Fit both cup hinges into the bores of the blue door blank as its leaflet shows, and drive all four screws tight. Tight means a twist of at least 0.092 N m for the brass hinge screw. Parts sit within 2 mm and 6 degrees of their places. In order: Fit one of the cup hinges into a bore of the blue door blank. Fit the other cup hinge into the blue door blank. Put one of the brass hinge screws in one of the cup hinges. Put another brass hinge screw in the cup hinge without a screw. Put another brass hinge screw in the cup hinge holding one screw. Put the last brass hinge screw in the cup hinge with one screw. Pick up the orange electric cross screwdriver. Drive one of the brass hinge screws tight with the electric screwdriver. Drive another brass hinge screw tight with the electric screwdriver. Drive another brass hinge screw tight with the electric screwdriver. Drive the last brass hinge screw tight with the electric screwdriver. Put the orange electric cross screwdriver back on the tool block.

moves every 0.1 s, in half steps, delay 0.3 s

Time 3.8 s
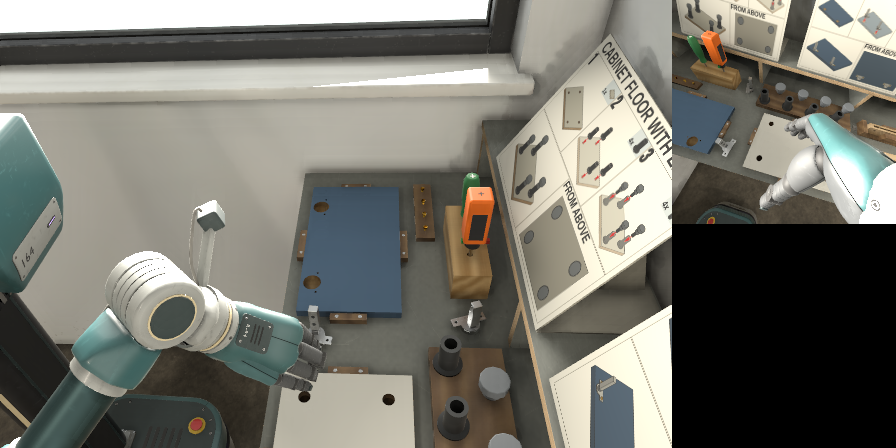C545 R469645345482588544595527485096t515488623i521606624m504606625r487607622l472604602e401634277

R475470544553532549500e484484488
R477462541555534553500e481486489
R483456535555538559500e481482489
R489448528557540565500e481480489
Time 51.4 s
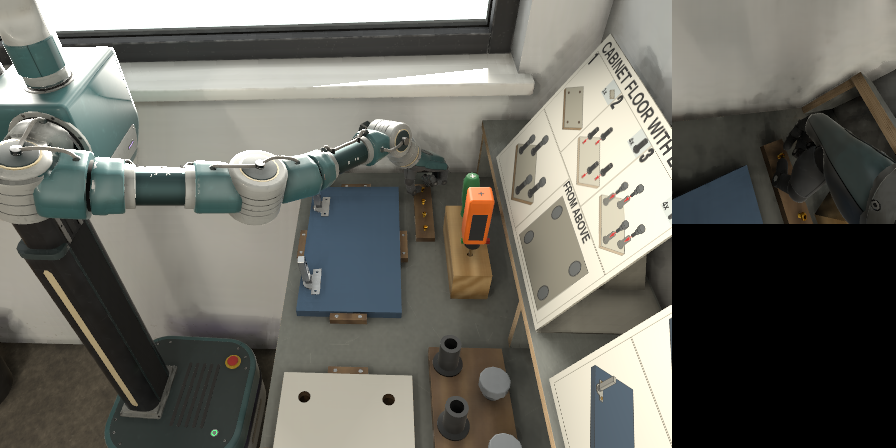C545 R537708485507599492580499560006t517532606i518562607m506543574r490540566l478539559e456643419

Ri500495500
Rt500498500i500499500
Rt500500499i500499499m500500499r500500499
Rt501501498m500500497r500500497l501500497
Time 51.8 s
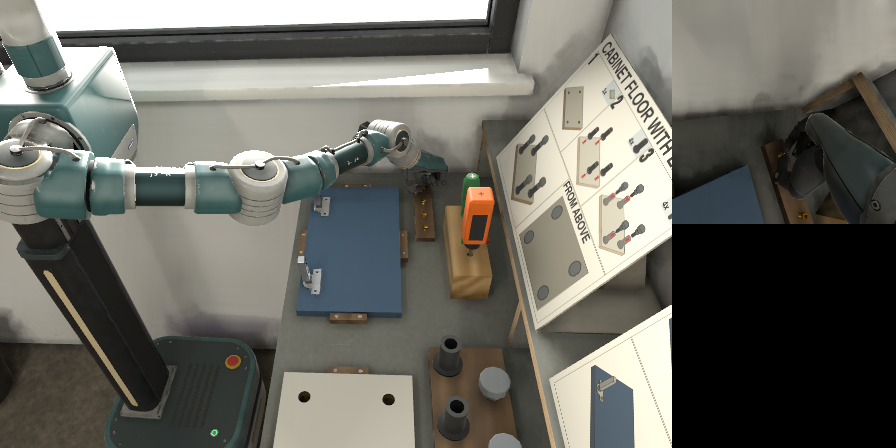C545 R537708485507599492580499560000t517536606i518557608m506543574r490540566l478539559e456643419

Rt501503499i501497499
R497498500m500500497r500500497
Rt500502500m500500497r500500497l500500498
Rt500503499i500497498m500500497l500500498
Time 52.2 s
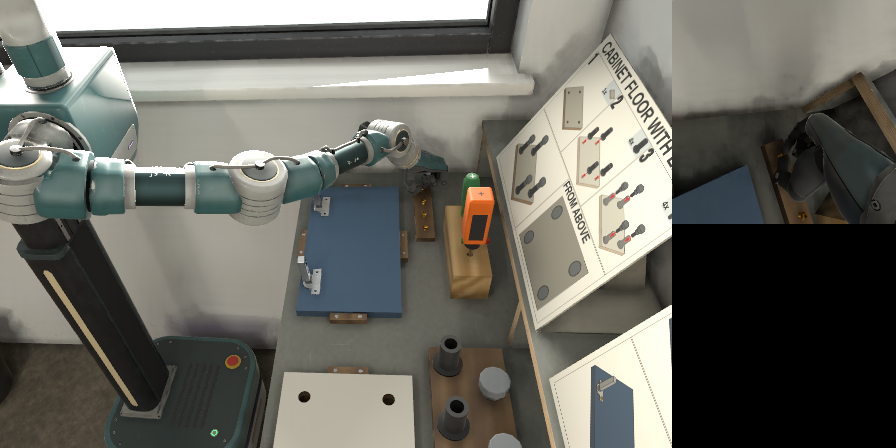C545 R537708485507599492580499560000t517535605i519555608m507544573r490540565l479539559e456643419

Rm500500497r500501498l500501498
Rt500502499i500498499
R497494500
R497488500m500500501
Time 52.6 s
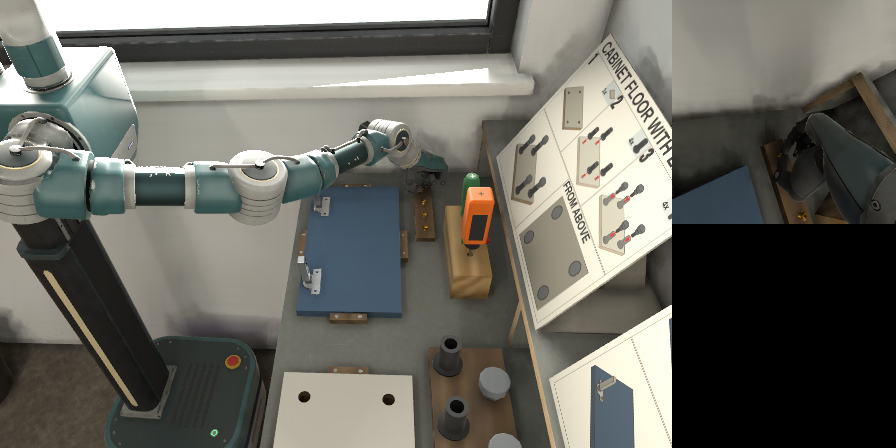C545 R537708485507599492580499560000t518536606i519555608m507544569r490540561l479539555e456643419

R496480499
R496478499
R491472498499494502500
R486472498499484502500
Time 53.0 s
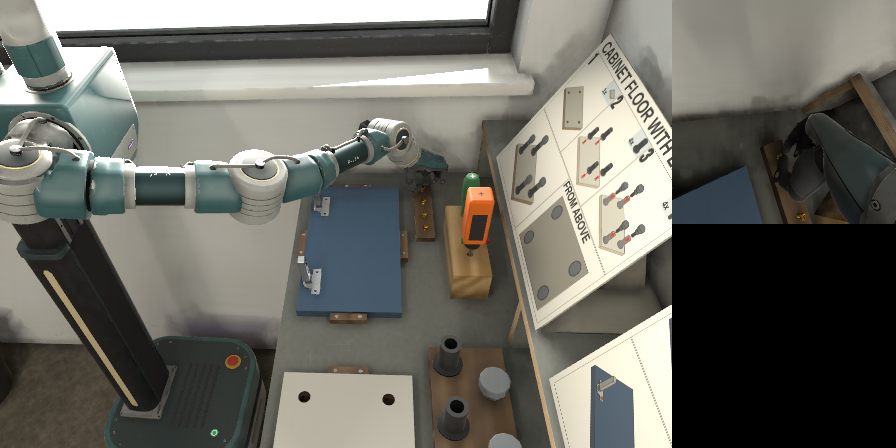C545 R537707486507599492580499560000t518535606i519555608m507544567r490541560l479540554e456643419

R476478497499474502500
R464488498497466503500e505498467
R459494496497462503500e505500464
R459496496497460503500
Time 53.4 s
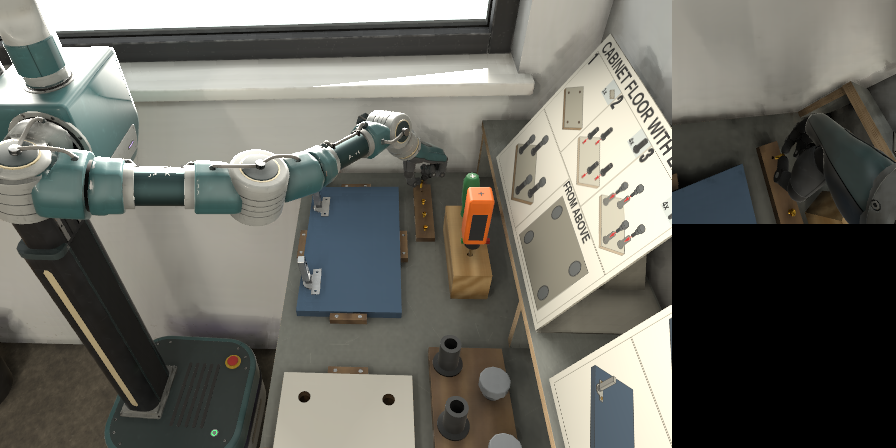C545 R536702485507599491577500564000t518535606i519555608m507544568r490541560l479540554e457641415

R457498497497460503500
R456498499497460503500
R457496497497462503500
R457496497496462502500
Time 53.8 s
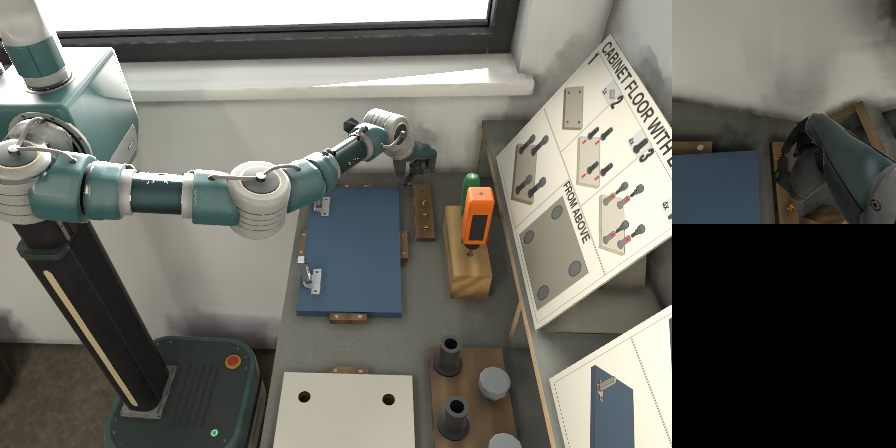C545 R529700485508599491557503582000t518536606i519555608m507544568r490541560l479540554e458641407

R457498497496460502500
R459498499496460502500
R457498497496462502500e501496493
R457496497496462502500e501490490
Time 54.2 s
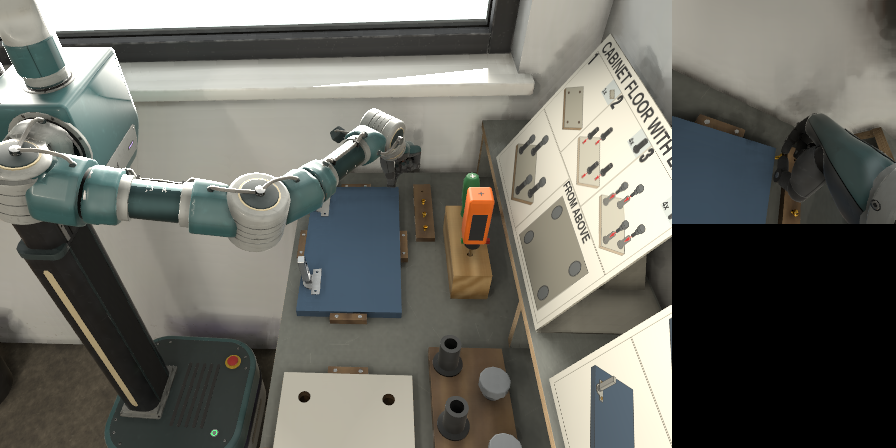C545 R520700484509599491532506595000t518536606i519555608m507544568r490541560l479540554e458643403

R457496497497462500500e502494494
R456498499497460500500
R457496497497460500500
R457496497496462499500
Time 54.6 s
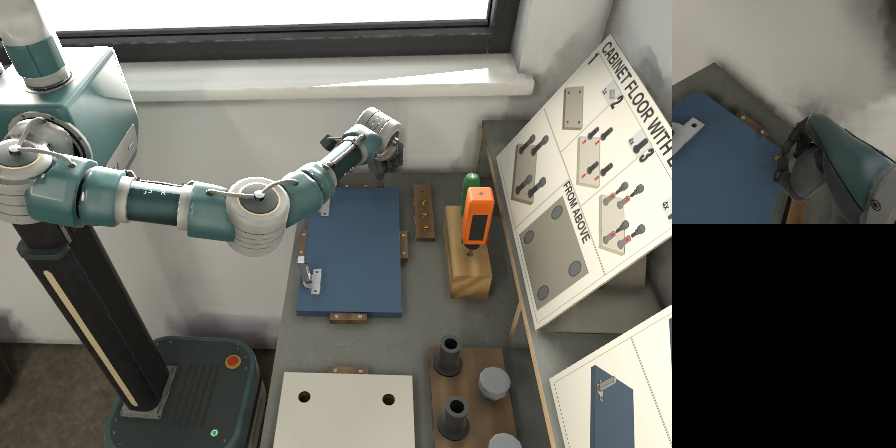C545 R512699484511599491504509600000t518536606i519555608m507544568r490541560l479540554e458642400

R456498496496462499500
R456498496496462499500
R457498497496462499500
R457496497496462499500
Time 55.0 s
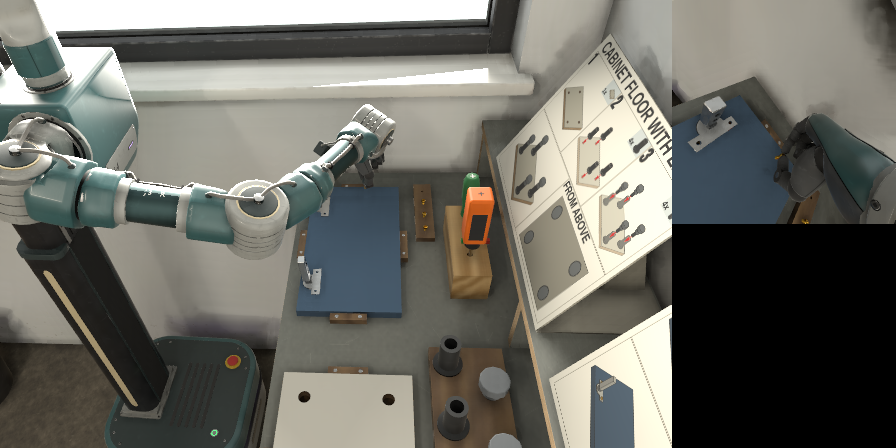C545 R503699483514599492475511596000t518536606i519555608m507544568r490541560l479540554e458643399

R456496496496460499500
R456498496496460499500
R456498496497462497500e503494505
R456498496497462497500
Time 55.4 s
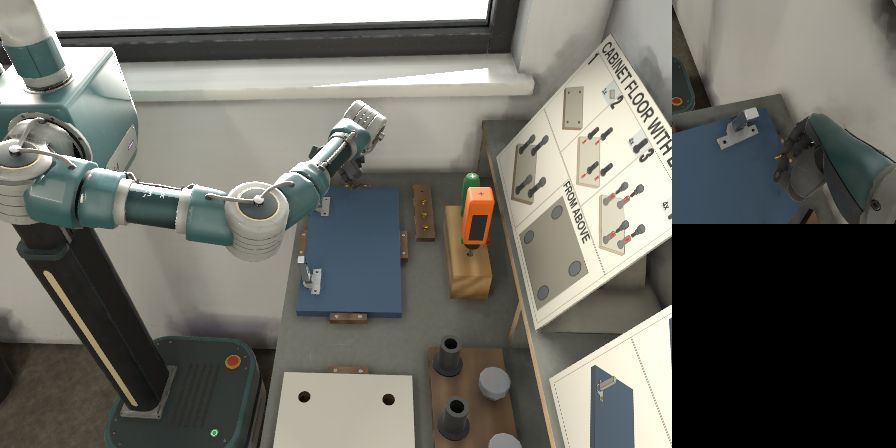C545 R494698483517598494449514585000t518536606i519555608m507544568r490541560l479540554e458643399

R457500494497462497500
R461508496498464499500
R476514497498474499500
R487518499498486499500
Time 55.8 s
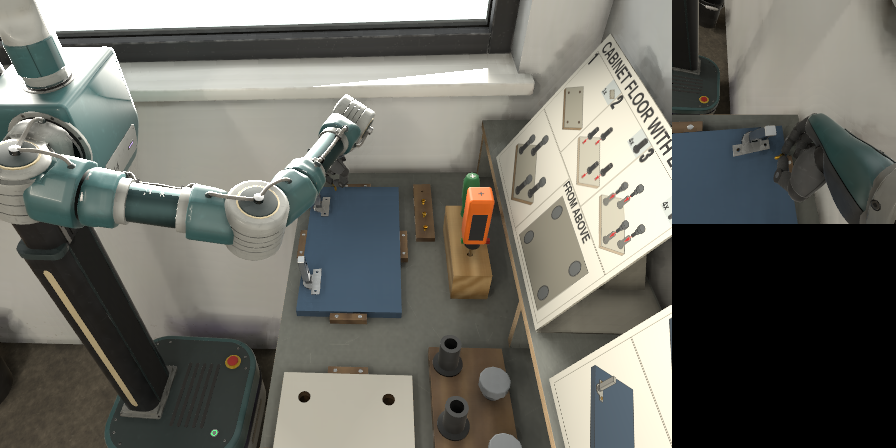C545 R485698482521598497427518567000t518536606i519555608m507544568r490541560l479540554e458642399

R494512500
hold
hold
hold
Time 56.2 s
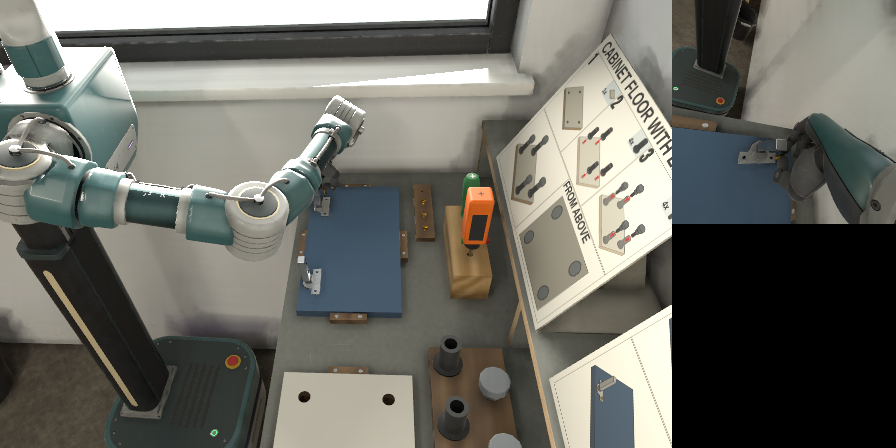C545 R480700481522597500416519551000t518536606i519555608m507544568r490541560l479540554e458644399

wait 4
R499500502
hold
R499500502
hold
hold
R501506498507498504500
R503512497515498505500
R503510497513500503500
